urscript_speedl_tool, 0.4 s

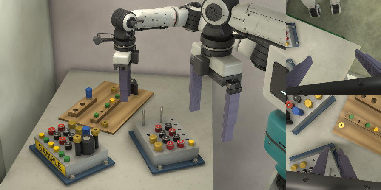R -50 742 1378, 1 100 -1, 16 1 99, 28. L 155 550 909, 0 100 0, 40 0 -91, 128. Base. Camera 894, 0 47 88, 100 -1 0

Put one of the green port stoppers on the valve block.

speedl(in_tool([0.197, 0.092, 0.050, -0.01, 0.00, 0.45]), a=5) # right
rq_move(199) # right
speedl(in_tool([0.000, 0.000, 0.000, 0.00, 0.00, 0.00]), a=5) # left
rq_move(0) # left
set_base([0.000, 0.000, 0.000])
